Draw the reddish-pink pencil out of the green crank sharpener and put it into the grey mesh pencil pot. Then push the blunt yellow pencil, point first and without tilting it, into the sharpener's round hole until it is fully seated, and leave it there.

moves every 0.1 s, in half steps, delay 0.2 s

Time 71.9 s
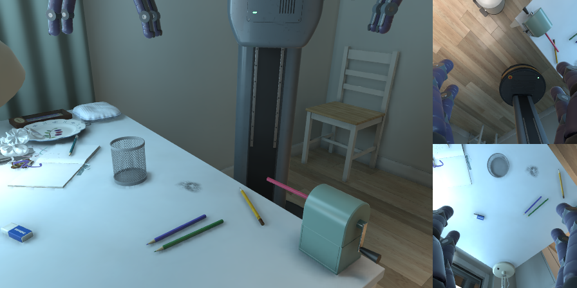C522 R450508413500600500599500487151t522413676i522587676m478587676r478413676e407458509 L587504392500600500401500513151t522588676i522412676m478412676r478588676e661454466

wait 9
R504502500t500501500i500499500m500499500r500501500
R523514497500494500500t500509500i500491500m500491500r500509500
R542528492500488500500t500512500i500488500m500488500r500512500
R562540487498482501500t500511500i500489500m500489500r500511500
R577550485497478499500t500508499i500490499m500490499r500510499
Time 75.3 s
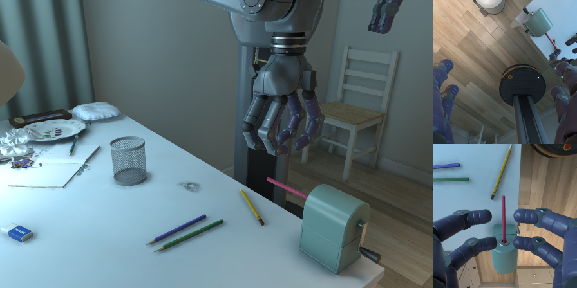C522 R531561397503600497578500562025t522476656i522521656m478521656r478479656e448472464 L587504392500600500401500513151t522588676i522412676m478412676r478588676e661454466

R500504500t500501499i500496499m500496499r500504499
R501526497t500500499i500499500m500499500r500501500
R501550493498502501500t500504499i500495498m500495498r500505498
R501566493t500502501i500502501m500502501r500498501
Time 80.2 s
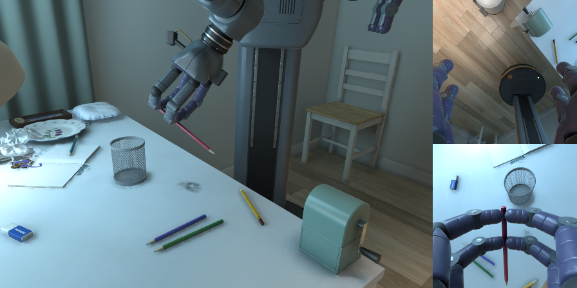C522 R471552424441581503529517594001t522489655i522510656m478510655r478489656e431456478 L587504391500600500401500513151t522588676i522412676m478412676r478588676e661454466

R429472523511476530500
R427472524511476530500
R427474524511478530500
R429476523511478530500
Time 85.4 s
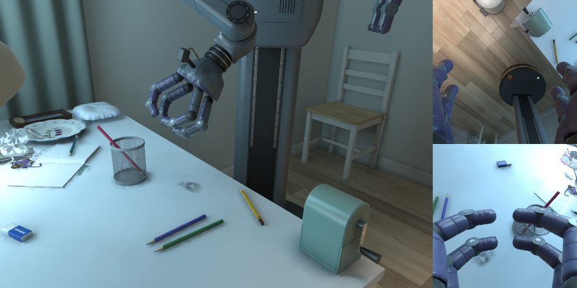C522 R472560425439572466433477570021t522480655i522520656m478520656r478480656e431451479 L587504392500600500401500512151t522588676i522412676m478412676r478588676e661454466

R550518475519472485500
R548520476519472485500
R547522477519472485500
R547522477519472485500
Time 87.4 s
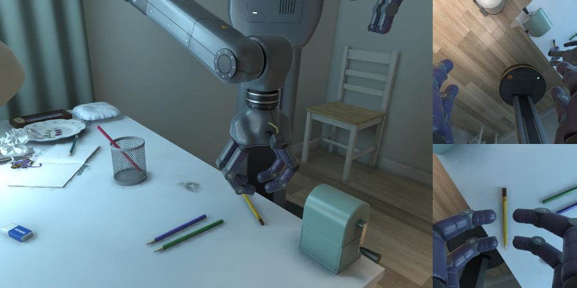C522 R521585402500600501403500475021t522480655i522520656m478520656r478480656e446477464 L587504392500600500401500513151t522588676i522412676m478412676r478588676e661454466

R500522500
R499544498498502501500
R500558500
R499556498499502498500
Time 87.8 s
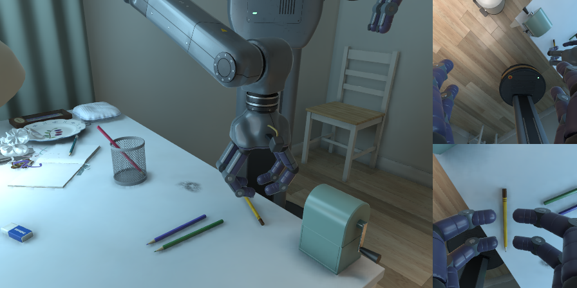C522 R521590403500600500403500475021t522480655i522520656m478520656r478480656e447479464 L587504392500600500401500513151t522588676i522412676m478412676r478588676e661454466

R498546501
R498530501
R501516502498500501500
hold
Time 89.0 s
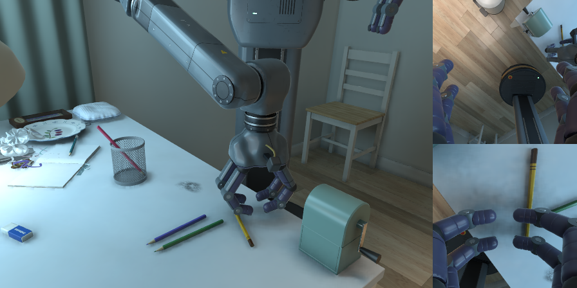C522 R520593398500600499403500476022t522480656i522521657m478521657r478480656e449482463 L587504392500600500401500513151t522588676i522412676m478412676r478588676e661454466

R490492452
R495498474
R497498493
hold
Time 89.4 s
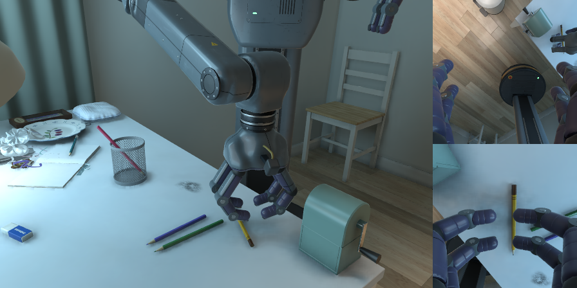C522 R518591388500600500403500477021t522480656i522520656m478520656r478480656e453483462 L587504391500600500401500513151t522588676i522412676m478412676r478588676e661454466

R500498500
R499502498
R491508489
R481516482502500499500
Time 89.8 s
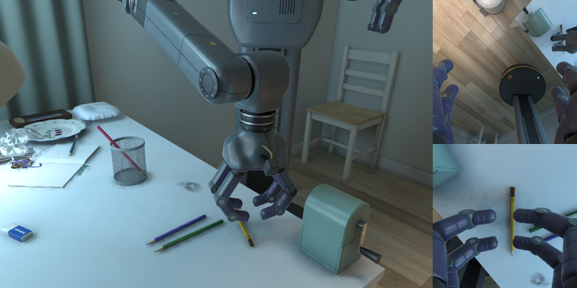C522 R517591388500600499403500477021t522480656i522520656m478520656r478480656e453484462 L587504392500600500401500513151t522588676i522412676m478412676r478588676e661454466

R485530487
R494542496
R500538500
R499524498
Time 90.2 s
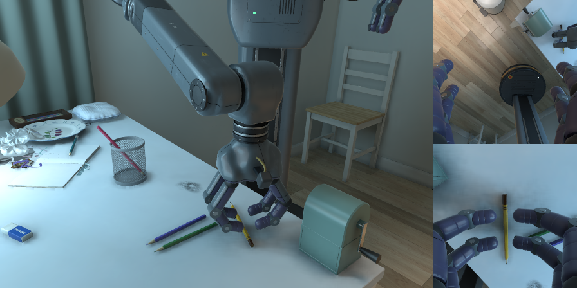C522 R515597385500600501403500477021t522480656i522520656m478520656r478480656e455488461 L587504392500600500401500513151t522588676i522412676m478412676r478588676e661454466

R500512500
hold
hold
hold
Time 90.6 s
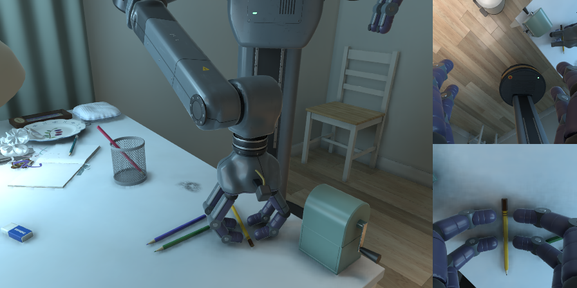C522 R515600385500600500403500477021t522480656i522520656m478520656r478480656e456490461 L587504392500600500401500513151t522588676i522412676m478412676r478588676e661454466

Rt500504500i500496500m500496500r500504500 L500500500
Rt500505500i500495500m500495500r500505500
Ri500495500m500495500r500505500
Rt500503500i500495500m500495500r500505500
Rt500503500i500495500m500495500r500505500
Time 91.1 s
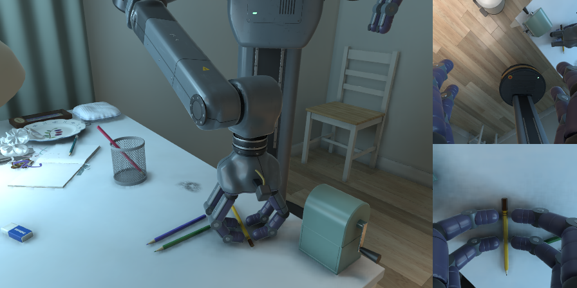C522 R515600385500600500403500477012t522485656i522516656m478516656r478484656e456490461 L587504392500600500401500513151t522588676i522412676m478412676r478588676e661454466

Rt500503500i500495500m500495500r500505500
Rt500503500i500495500m500495500r500505500
Rt500504500i500495500m500495500r500505500
Rt500504500i500495500m500501500r500499500
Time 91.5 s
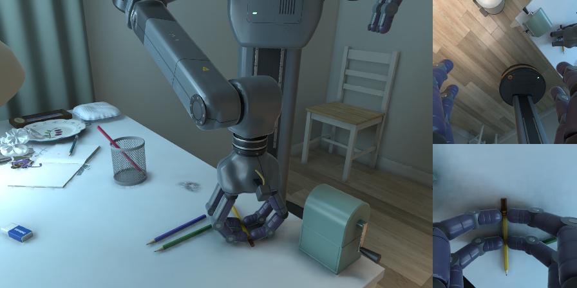C522 R515600385500600500403500477004t522488656i522511656m478511656r478489656e456490461 L587504392500600500401500513151t522588676i522412676m478412676r478588676e661454466

Rt500500499i500499499m500498499r500502499
Rt500501498i500496497m500495497r500505497
Rr500506497
R500498500
R501484502500504500500
R501472502500510500500e492478501
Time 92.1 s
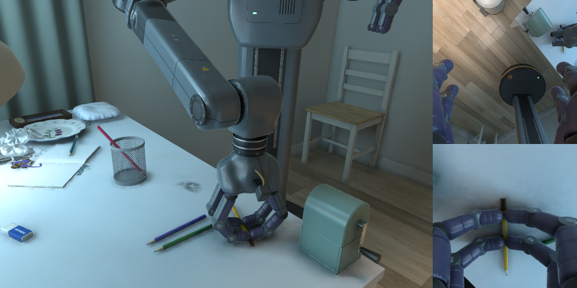C522 R515600385500600500403500477001t522489655i522509655m478510656r478490656e456490461 L587504392500600500401500513151t522588676i522412676m478412676r478588676e661454466

R502474504500520500500t500502499i500495498m500495497r500506497e494476501
R503484507500528500500i500495497m500494496r500507496
R506492508500534500500t500503498i500494496m500493496
R505492506500534500500r500508496
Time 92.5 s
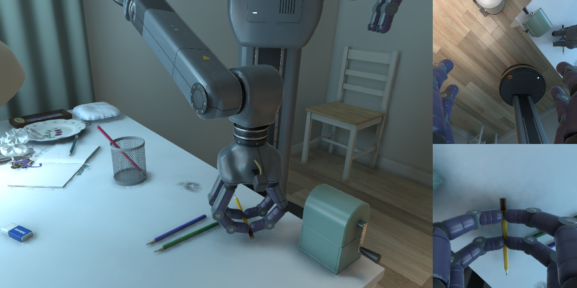C522 R515596386500600500401500488001t522489655i522509656m478510656r478490656e455486461 L587503392500600500401500513151t522588676i522412676m478412676r478588676e661454466

R503492507500534500500
R504492509500534500500
R507492510500534500500
R506492508500534500500
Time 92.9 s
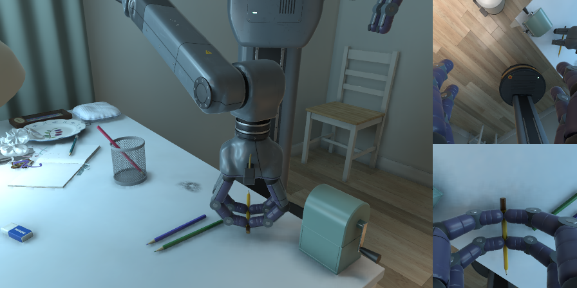C522 R516594387500600500401500514001t522489655i522509655m478510656r478490656e453484462 L587504392500600500401500513151t522588676i522412676m478412676r478588676e661454466

R503492507502534499500
R503492507502534499500
R505490506500534500500
R506492508500534500500
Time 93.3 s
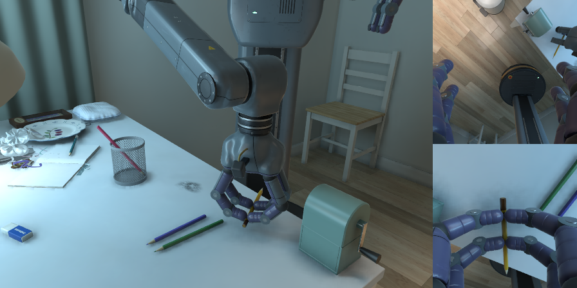C522 R517592390501600500409501542001t522489655i522509655m478510656r478490656e452483462 L587504392500600500401500513151t522588676i522412676m478412676r478588676e661454466

R504492509501534502500
R504492509501534502500
R505492506500534500500
R505492506500534500500
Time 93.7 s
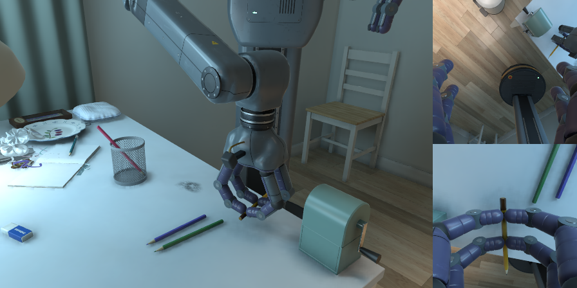C522 R518590391500600500421500562001t522489655i522509655m478510656r478490656e452482462 L587504392500600500401500513151t522588676i522412676m478412676r478588676e661454466

R506492508500534500500
R506492508500534500500
R503492507500534500500e498488501
R504492509502532499500e500484500
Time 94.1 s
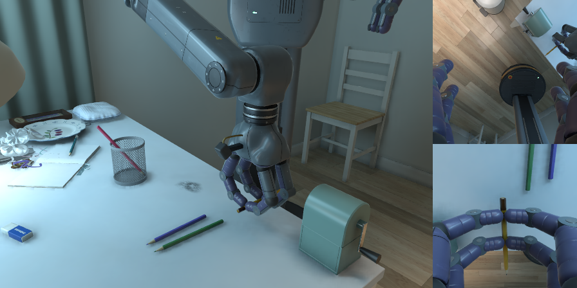C522 R520588393500600500443500582001t522489655i522509655m478510656r478490656e451480462 L587504392500600500401500513151t522588676i522412676m478412676r478588676e661454466

R506492508502532499500e502486499
R506492508500534500500e498492501
R505490506500534500500
R504492509500534500500
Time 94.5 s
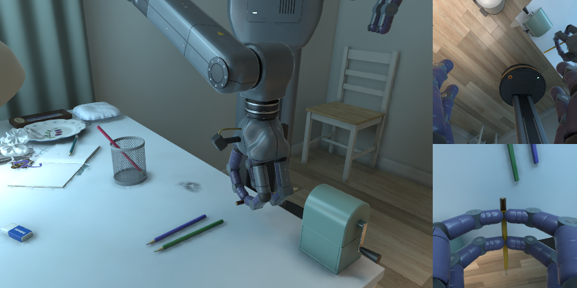C522 R521587395500600500465500594001t522489655i522509655m478510656r478490656e451477462 L587504392500600500401500513151t522588676i522412676m478412676r478588676e661454466

R504492509500534500500
R503492507500534500500
R505492506500534500500
R506492508503534501500
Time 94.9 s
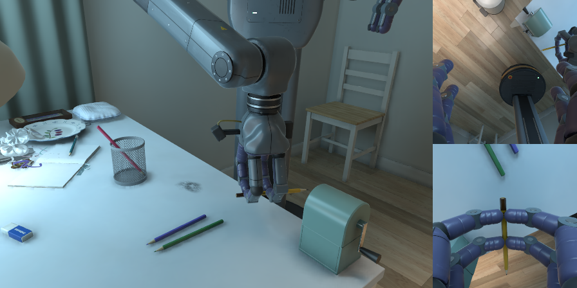C522 R522585396501600500488500599001t522489655i522509655m478510656r478490656e451476462 L587504392500600500401500513151t522588676i522412676m478412676r478588676e661454466

R506492508503534501500
R504492509500534500500
R504492509500534500500
R503492507500534500500
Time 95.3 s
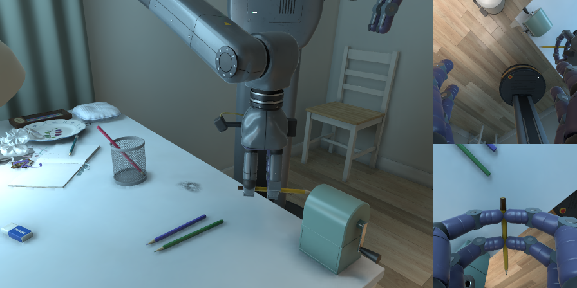C522 R523584398500600500514500599001t522489655i522509655m478510656r478490656e451474462 L587504392500600500401500513151t522588676i522412676m478412676r478588676e661454466

R506492508500534500500
R506492508500534500500
R506492508500534500500
R504492509500534500500
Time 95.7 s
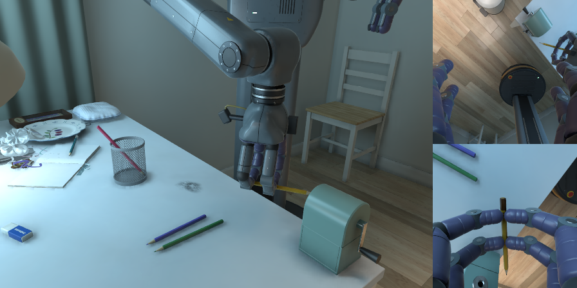C522 R524582400500600500539500592001t522489655i522509655m478510656r478490656e450472463 L587504392500600500401500513151t522588676i522412676m478412676r478588676e661454466

R503492507500532500500
R505490506502532499500
R506490508502534499500
R505492506500532500500
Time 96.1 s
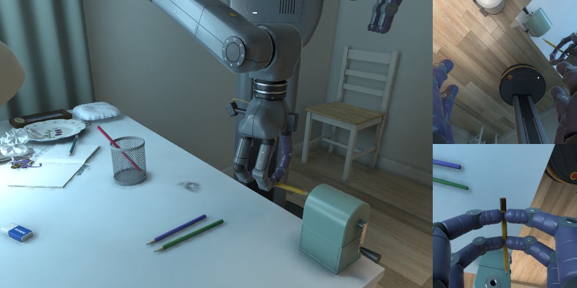C522 R525580402501600500564500577001t522489655i522509655m478510656r478490656e450470463 L587504392500600500401500513151t522588676i522412676m478412676r478588676e661454466

R502494505500526500500e505488498
R502496505500520500500
Rt500502499r500508495
hold
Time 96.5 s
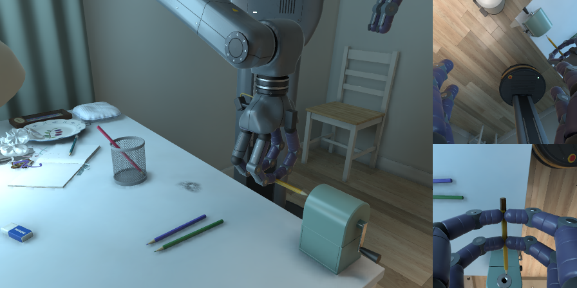C522 R526579403501600500577500564001t522489655i522509655m478510656r478490656e450469463 L587503392500600500401500513151t522588676i522412676m478412676r478588676e661454466

R500498500500500500500
hold
R502500499
R506500493501500502500
R511500486501502502500
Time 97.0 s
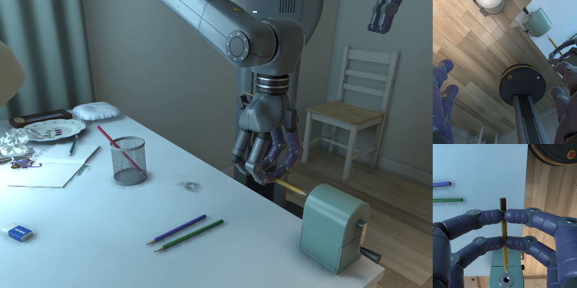C522 R526578403501600500579500562001t522489655i522509655m478510656r478490656e450468463 L587504392500600500401500513151t522588676i522412676m478412676r478588676e661454466

R515500480
R515502480
R517500479
R518500477
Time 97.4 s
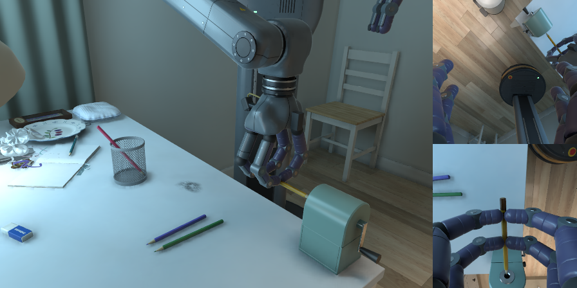C522 R529579399500600500579500561001t522489655i522509655m478510656r478490656e455469461 L587504392500600500401500512151t522588676i522412676m478412676r478588676e661454466

R521498473
R522500471
R523500472
R520500476
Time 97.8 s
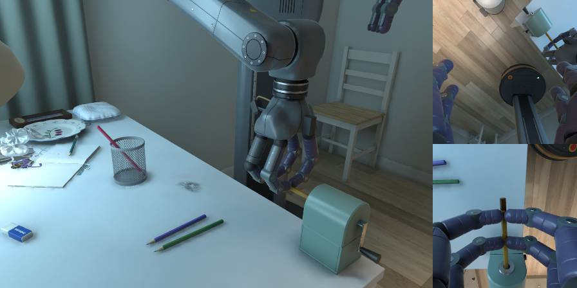C522 R533578394500600500579500561001t522489655i522509655m478510656r478490656e459471459 L587504392500600500401500513151t522588676i522412676m478412676r478588676e661454466

R517498479
R512500484
hold
hold
